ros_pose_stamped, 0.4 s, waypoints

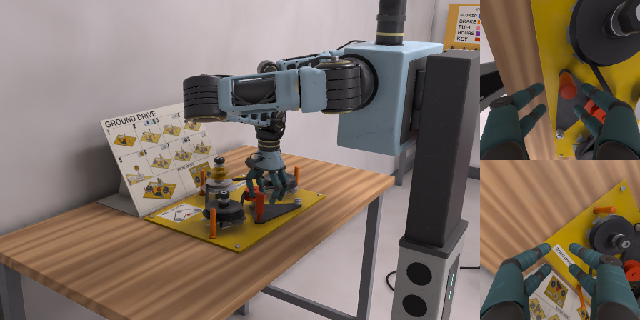R 519 -235 166, 0 0 -100, -78 62 0, 25, tips 19 -21 131, 19 21 131, -19 21 131, -19 -21 131. L 331 58 91, -1 0 -100, 99 -11 -1, 53, tips 19 38 131, 19 -31 131, -19 -29 131, -19 29 131. Base. Camera -345 1191 608, 54 -79 -30, -82 -57 2
right_pose: {position: {x: 0.5194, y: -0.2350, z: 0.1664}, orientation: {x: -0.434, y: 0.901, z: -0.001, w: 0.000}}
right_gripper: {position: 0.0254}
right_thumb: {thumb_x: 0.0187, thumb_y: -0.0208, thumb_z: 0.1309}
right_index: {index_x: 0.0186, index_y: 0.0209, index_z: 0.1308}
right_middle: {middle_x: -0.0186, middle_y: 0.0212, middle_z: 0.1312}
right_ring: {ring_x: -0.0186, ring_y: -0.0212, ring_z: 0.1313}
left_pose: {position: {x: 0.3308, y: 0.0578, z: 0.0909}, orientation: {x: -0.745, y: -0.667, z: 0.003, w: 0.002}}
left_gripper: {position: 0.0528}
left_thumb: {thumb_x: 0.0189, thumb_y: 0.0378, thumb_z: 0.1306}
left_index: {index_x: 0.0186, index_y: -0.0313, index_z: 0.1310}
left_middle: {middle_x: -0.0186, middle_y: -0.0294, middle_z: 0.1308}
left_ring: {ring_x: -0.0186, ring_y: 0.0290, ring_z: 0.1306}
base: {forward: 0.0000, left: 0.0000, turn_left: 0.000}

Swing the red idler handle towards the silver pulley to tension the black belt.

right_pose: {position: {x: 0.5195, y: -0.2350, z: 0.1663}, orientation: {x: -0.434, y: 0.901, z: -0.001, w: 0.000}}
right_gripper: {position: 0.0257}
right_thumb: {thumb_x: 0.0187, thumb_y: -0.0215, thumb_z: 0.1316}
right_index: {index_x: 0.0186, index_y: 0.0217, index_z: 0.1311}
right_middle: {middle_x: -0.0186, middle_y: 0.0217, middle_z: 0.1313}
right_ring: {ring_x: -0.0186, ring_y: -0.0218, ring_z: 0.1309}
left_pose: {position: {x: 0.3310, y: 0.0578, z: 0.0910}, orientation: {x: -0.744, y: -0.668, z: 0.003, w: 0.002}}
left_gripper: {position: 0.0499}
left_thumb: {thumb_x: 0.0189, thumb_y: 0.0336, thumb_z: 0.1311}
left_index: {index_x: 0.0186, index_y: -0.0321, index_z: 0.1310}
left_middle: {middle_x: -0.0186, middle_y: -0.0327, middle_z: 0.1311}
left_ring: {ring_x: -0.0186, ring_y: 0.0328, ring_z: 0.1305}
base: {forward: 0.0001, left: -0.0001, turn_left: 0.000}
